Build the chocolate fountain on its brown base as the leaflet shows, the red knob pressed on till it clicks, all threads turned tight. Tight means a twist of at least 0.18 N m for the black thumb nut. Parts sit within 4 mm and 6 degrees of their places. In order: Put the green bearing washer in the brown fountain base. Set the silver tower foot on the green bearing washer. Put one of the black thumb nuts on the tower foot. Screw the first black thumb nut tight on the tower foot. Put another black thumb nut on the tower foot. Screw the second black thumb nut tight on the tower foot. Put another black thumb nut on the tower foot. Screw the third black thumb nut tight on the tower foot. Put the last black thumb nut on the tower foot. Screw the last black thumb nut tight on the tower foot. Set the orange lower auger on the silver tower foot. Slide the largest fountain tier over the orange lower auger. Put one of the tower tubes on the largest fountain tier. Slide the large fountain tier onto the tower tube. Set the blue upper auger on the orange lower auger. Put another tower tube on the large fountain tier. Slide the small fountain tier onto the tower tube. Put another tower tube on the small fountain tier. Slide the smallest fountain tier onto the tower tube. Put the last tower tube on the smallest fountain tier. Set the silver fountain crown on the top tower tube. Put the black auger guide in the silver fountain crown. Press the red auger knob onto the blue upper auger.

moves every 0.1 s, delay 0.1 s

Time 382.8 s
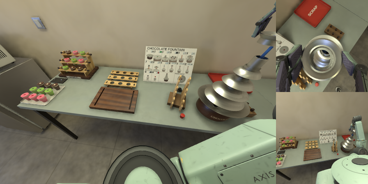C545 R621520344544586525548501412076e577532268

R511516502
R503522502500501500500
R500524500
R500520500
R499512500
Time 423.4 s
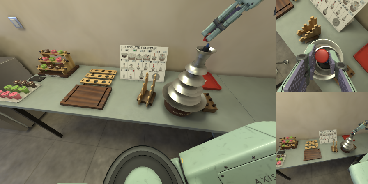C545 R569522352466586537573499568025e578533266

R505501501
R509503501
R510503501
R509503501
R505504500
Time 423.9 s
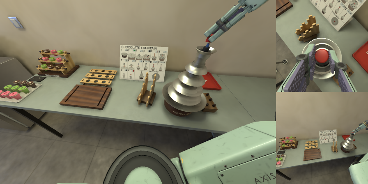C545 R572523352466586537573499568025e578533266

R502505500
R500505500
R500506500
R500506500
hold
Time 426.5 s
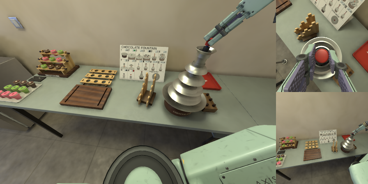C545 R573526352466586537573499568025e580535265

R500502501
R500504501
R500505501
R500505501
R500507502
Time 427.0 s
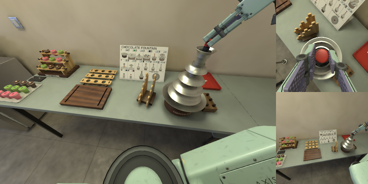C545 R573527352466586538573499568025e580536265

R500509503
R501510503
R501512503
hold
hold
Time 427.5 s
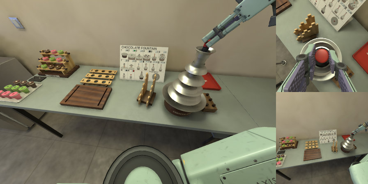C545 R572527353466586539573498569025e581537265

hold
R502506501
R502501499498500500516
R501500499
hold
hold
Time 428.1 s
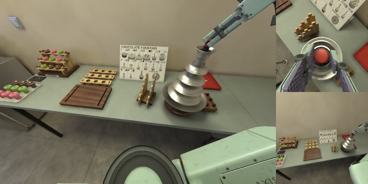C545 R573527352466586537573499569030e580536264

R501499499
R506496494
R511492488
R517493481e502502494
R523496475e505506493
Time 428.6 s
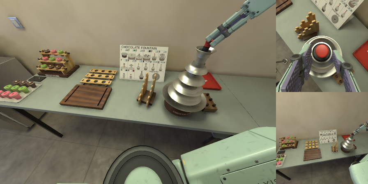C545 R575525349466586537573499569041e580535263

R523498475e504503490
R515499484e501499491
hold
hold
hold
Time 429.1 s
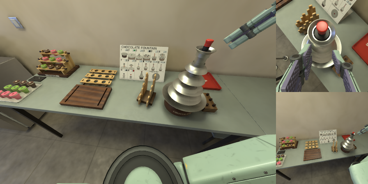C545 R584524340466586537573499568041e581536259

hold
R507501492501500502506
R514503484503500504522
R521504478505500505500
R522504477506500505534
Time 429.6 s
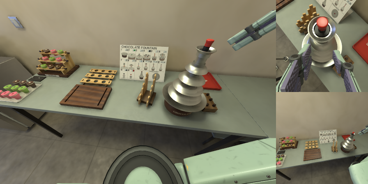C545 R587524337463585539573500568046e583538256

R519504479505500505500
R514503484503500503500
R508502492501500502500e500501491
Re499498496
hold
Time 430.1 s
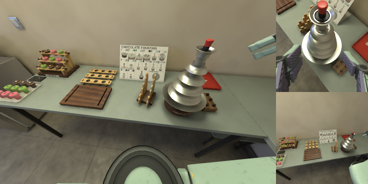C545 R595526328458579545573500568080e585543249

hold
hold
hold
hold
hold
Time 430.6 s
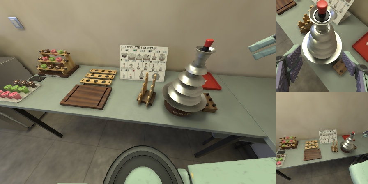C545 R596526328457579545573500568080e585543249

hold
hold
hold
hold
hold
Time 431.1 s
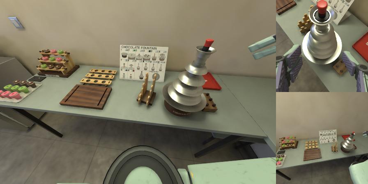C545 R596526328457579545573500568080e585543249

done
